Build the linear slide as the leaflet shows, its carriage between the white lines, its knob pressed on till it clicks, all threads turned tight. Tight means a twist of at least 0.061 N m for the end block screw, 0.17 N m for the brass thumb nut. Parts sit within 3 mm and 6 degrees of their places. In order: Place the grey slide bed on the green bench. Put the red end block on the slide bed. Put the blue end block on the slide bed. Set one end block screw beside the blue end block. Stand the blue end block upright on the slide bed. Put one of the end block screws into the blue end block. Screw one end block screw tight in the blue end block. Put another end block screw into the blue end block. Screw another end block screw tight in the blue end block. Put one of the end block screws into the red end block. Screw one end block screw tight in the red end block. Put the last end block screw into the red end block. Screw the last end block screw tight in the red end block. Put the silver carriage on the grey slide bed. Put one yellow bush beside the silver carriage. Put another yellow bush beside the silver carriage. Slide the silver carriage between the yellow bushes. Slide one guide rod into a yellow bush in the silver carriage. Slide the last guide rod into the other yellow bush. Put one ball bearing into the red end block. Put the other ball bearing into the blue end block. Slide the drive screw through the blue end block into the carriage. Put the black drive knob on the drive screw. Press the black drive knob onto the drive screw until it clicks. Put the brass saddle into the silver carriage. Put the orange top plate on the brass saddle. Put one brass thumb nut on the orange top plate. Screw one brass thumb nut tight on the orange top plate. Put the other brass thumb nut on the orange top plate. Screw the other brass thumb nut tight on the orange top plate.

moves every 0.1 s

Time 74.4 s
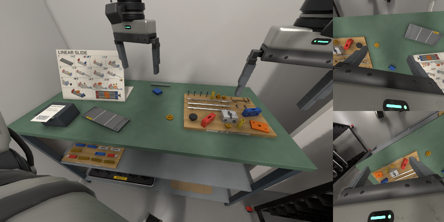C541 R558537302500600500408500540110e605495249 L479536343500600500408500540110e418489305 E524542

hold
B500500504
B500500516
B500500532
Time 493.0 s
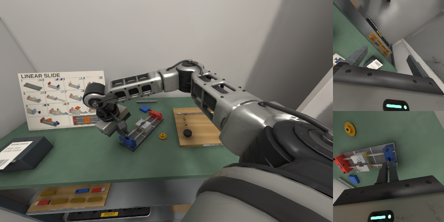C536 R456592334511597519451522416007e519530340 L389538253500600500427500431110e399491182 E457536

R500504500
R500503500
R500503499
hold
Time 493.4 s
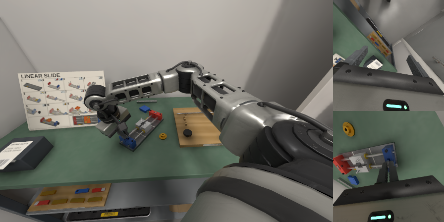C536 R456594334511598519451522416007e519531340 L389538253500600500427500431110e399491182 E457536

R499500499499500501500
R499500500495500503500
R501500501490500506500
R502501502488500507500
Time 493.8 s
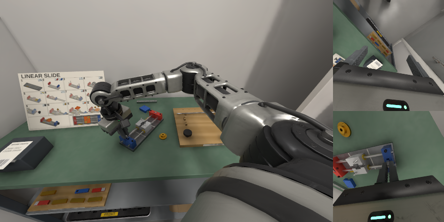C536 R456594334505599509450511414007e523532341 L389538253500600500427500431110e399491182 E457536

R501501501489500506500
R500502501493500504500
R500502501497500502500
hold
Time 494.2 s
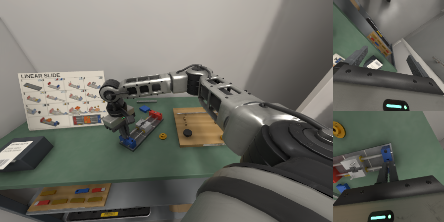C536 R456594334500600500450500413007e528534342 L389538253500600500427500431110e399491182 E457536

hold
hold
R500503500
R500506500
R501508500
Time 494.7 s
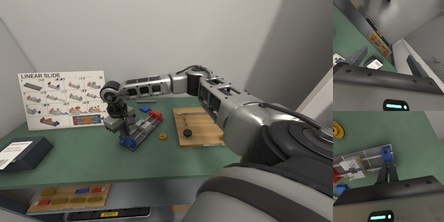C536 R456596334500600501450501413007e528535342 L389538253500600500427500431110e399491182 E457536

R500507501
R500504501
R501501500500500500510
R501500500500500500508
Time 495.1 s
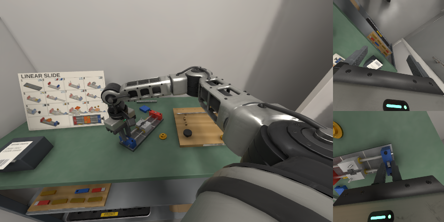C536 R457598334500600501450500413015e528536342 L389538253500600500427500431110e399491182 E457536

hold
hold
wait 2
R500497500
R502493501500502500514
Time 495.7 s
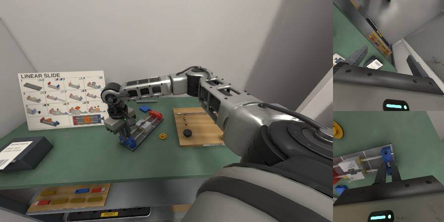C536 R457597334500600501450501414015e528535342 L389538253500600500427500431110e399491182 E457536

R515489504500511500500
R530488507500521500500
R541491511500527500500
R546495514500530500500
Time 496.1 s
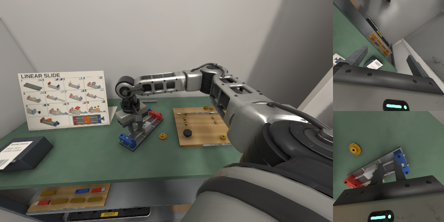C536 R471592338500600501424501434029e539534343 L389538253500600500427500431110e399491182 E457536

R548497516499532500500
R547498517499532500500
R547499518500531500500
R547499519500531499500
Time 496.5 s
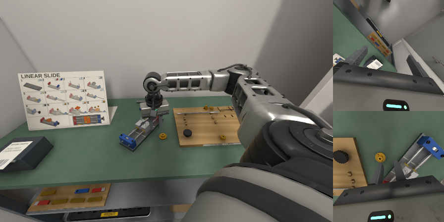C536 R491591346500600500403500477029e561534341 L389538253500600500427500431110e399491182 E457536

R546500520500531499500
R545500521500531500500
R545500522500531500500
R545500524500531500500
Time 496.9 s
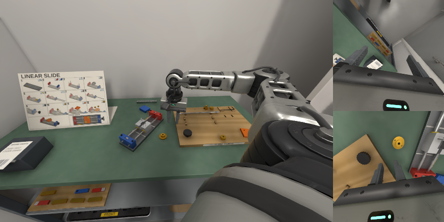C536 R511591355500600500403500525029e578534333 L389538253500600500427500431110e399491182 E457536

R544501525500531499500
R543502526500532499500
R543502526500532500500
R543501527500531500500
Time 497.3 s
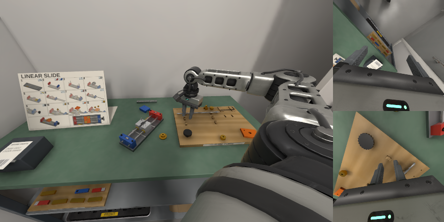C536 R531592367500600500426500567029e588534326 L389538253500600500427500431110e399491182 E457536

R541502529500531500500
R540503530500531500500
R540503531500531499500
R538503531500531499500
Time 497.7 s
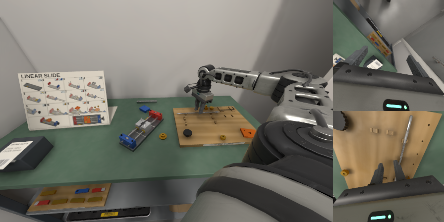C536 R548593380500600499465501594029e591534323 L389538253500600500427500431110e399491182 E457536

R534506529501528500500
R528508526501524500500
R516505515501514499500
R504502505
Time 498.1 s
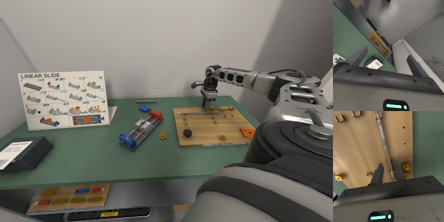C536 R558596389500600500494500600029e590534324 L389538253500600500427500431110e399491182 E457536

R500500500500500500500
R499500500500500500500
hold
hold
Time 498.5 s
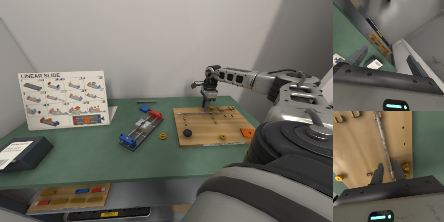C536 R558596389500600500494500600029e590534325 L389538253500600500427500431110e399491182 E457536

hold
hold
R500511501
R500521501
R500521501
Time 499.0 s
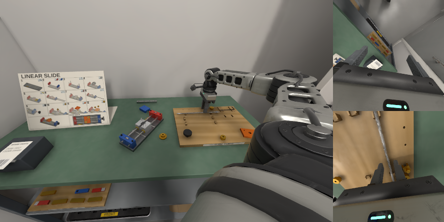C536 R558600389500600500494500600029e589535325 L389538253500600500427500431110e399491182 E457536

R500514501
R501507500
hold
hold
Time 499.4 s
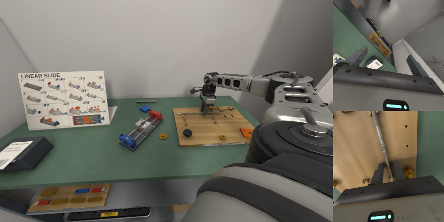C536 R558604389500600500494500600029e589535326 L389538253500600500427500431110e399491182 E457536

R500500500500500500472
hold
hold
hold
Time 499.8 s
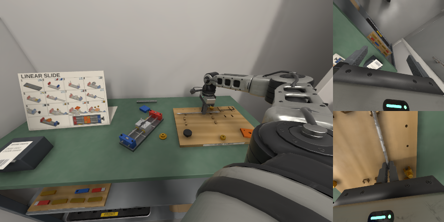C536 R558604389500600500494500600007e589535326 L389538253500600500427500431110e399491182 E457536

hold
hold
R497491498500502500500
R493483495500504500500
R480481485500510500500
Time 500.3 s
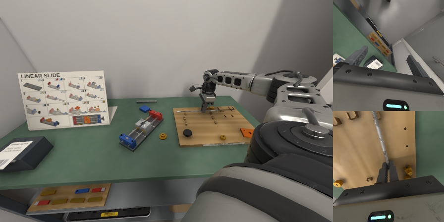C536 R556599388500600500499500600007e589535325 L389538253500600500427500431110e399491182 E457536

R466484474500516500500
R459487468500520500500
R457490466499521500500
R457492466499520501500
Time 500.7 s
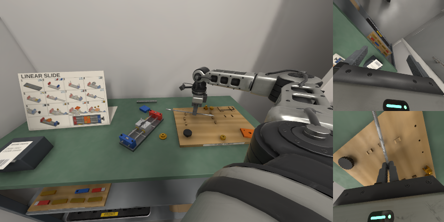C536 R538594374500600500528500596007e590534324 L389538253500600500427500431110e399491182 E457536

R457492466500520501500
R457493465500520500500
R456494465499520500500
R457495466499521500500
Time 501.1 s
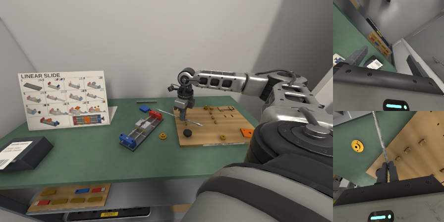C536 R519591358501600500555499583007e586535328 L389538253500600500427500431110e399491182 E457536

R457495466500521501500e478500516
R457495465500520501500e474500517
R457495465499520500500e470501518
R458496466499521500500e464501518
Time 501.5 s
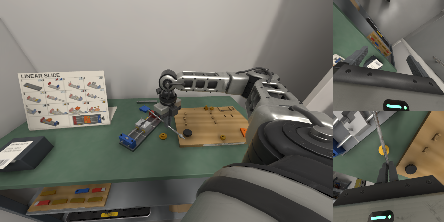C536 R500589343500600500578500563007e574535335 L389538253500600500427500431110e399491182 E457536

R457496466500521500500
R457497465500521500500
R457497466500520501500
R457498466500520501500
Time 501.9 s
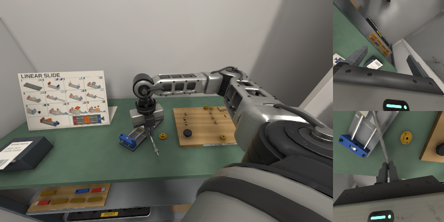C536 R481588328500600500593500536007e555536342 L389538253500600500427500431110e399491182 E457536

R457499466500521500500
R457499465500521500500e447500502
R457500465500520501500e446499497
R457501466500520501500e447500493
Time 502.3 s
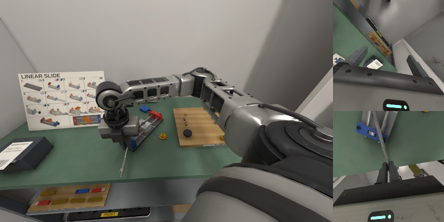C536 R462588313500600500600500506007e531537343 L389538253500600500427500431110e399490182 E457536

R457502466499521500500e448502489
R457503467500521500500
R457505467500520501500
R457509468500520501500
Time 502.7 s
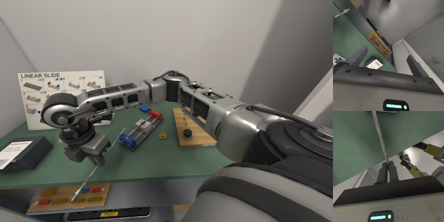C536 R444590298500600500597500475007e508537336 L389538253500600500427500431110e399490182 E457536

R459515472500520501500
R470524485500519501500
R483530499500516500500
R493521504500510500500
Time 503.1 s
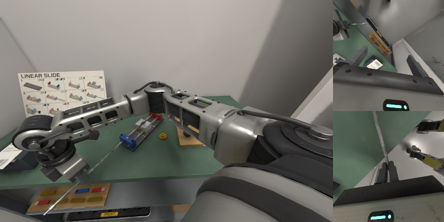C536 R432600293501600500587499451007e495543328 L389538253500600500427500431110e399490182 E457536

R498507502
R500500500
hold
hold
hold
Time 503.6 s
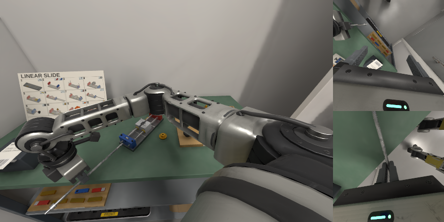C536 R432601293500600500586500450007e495544327 L389538253500600500427500431110e399490182 E457536

R501499501
R502499503
R503499504
R503500504
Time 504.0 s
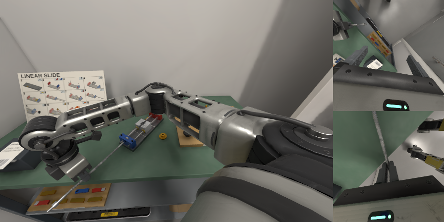C536 R433601294500600500586500450007e496543328 L389538253500600500427500431110e399490182 E457536

R502500504
R502500504
R502500503
R502500503
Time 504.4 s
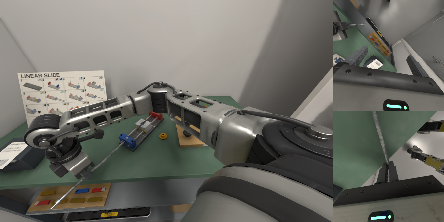C536 R434601296500600500586500450007e497543329 L389538253500600500427500431110e399490182 E457536

R502499503
R502499503
R502500503
R502500504
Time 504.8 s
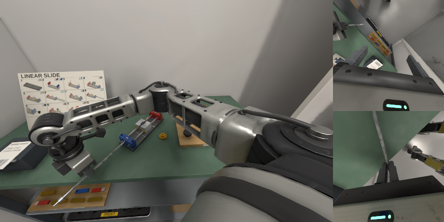C536 R435601297500600500586500450007e499543330 L389538253500600500427500431110e399490182 E457536

R502500503
hold
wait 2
R500499501
R501499503
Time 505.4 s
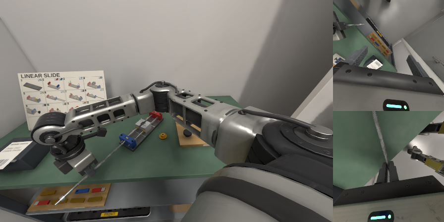C536 R435601298500600500586500450007e499543330 L389538253500600500427500431110e399490182 E457536

R502500504
R503500504
R503500504
R503500504
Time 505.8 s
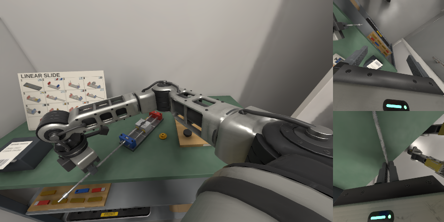C536 R436601300500600500586500450007e501543331 L389538253500600500427500431110e399490182 E457536

R503500504
R502500505
R502499504
hold
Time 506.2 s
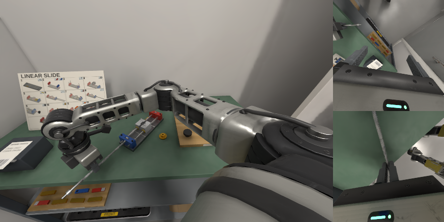C536 R437601301500600500586500450007e502543332 L389538253500600500427500431110e399490182 E457536

hold
hold
R504500507
R508500514
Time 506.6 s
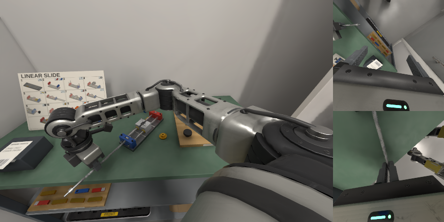C536 R439601304500600500586500450007e503543333 L389538253500600500427500431110e399490182 E457536

R510500517
R510500517
R510500516
R509500515
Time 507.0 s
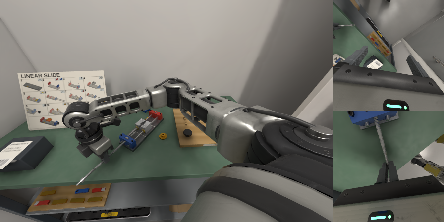C536 R443601311500600500586500450007e509543336 L389538253500600500427500431110e399490182 E457536

R509500515
R509500515
R508500514
R508500513
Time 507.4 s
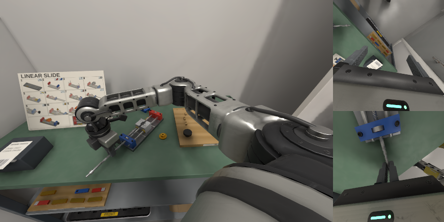C536 R446601316500600500586500450007e514543338 L389538253500600500427500431110e399490182 E457536

R508500513
R508500513
R507500513
R507500512
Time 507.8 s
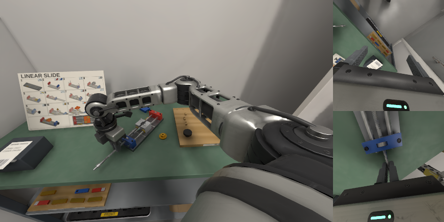C536 R450601323500600500586500450007e519542340 L389538253500600500427500431110e399490182 E457536

R507500512
R507500511
R507500511
R506500510
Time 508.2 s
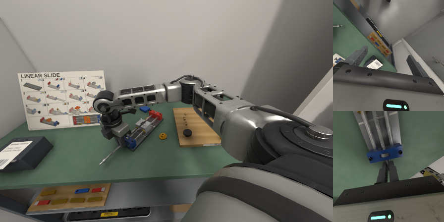C536 R453601328500600500586500450007e523542341 L389538253500600500427500431110e399490182 E457536

R504500507
hold
hold
hold
R499500500500500501511
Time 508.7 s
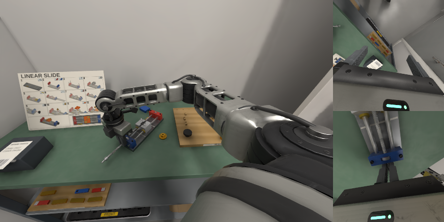C536 R453601329500600500586500450007e524542341 L389538253500600500427500431110e399490182 E457536

hold
hold
hold
R496500492
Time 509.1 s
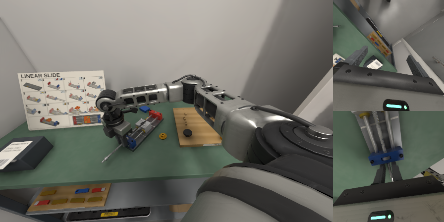C536 R453601329499600500586500449018e524542341 L389538253500600500427500431110e399490182 E457536

R488500478
R481501467
R478501463e471498491
R478501463e470499489
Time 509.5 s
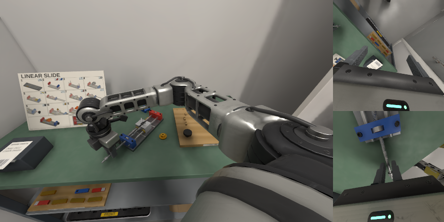C536 R445602314500600500586500450018e515543338 L389538253500600500427500431110e399491182 E457536

R479500465
R485501474
R493500488
hold
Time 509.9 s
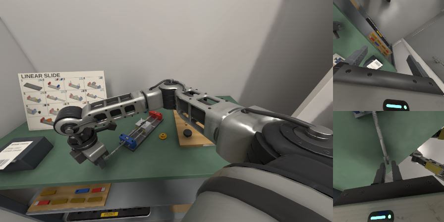C536 R440602305500600500586500449018e506543334 L389538253500600500427500431110e399491182 E457536

hold
R500500500500499500491
hold
R500500500500500500500
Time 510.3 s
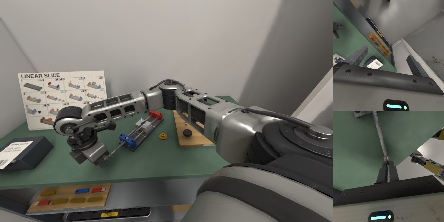C536 R440602305500600500587500450008e506543334 L389538253500600500427500431110e399491182 E457536

hold
R501500502
R502500504
R503500505
R503500505
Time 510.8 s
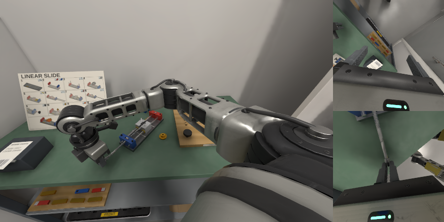C536 R440602307500600500587500450008e507543335 L389538253500600500427500431110e399491182 E457536

R505500508
R508500514
R511500519
R512500521
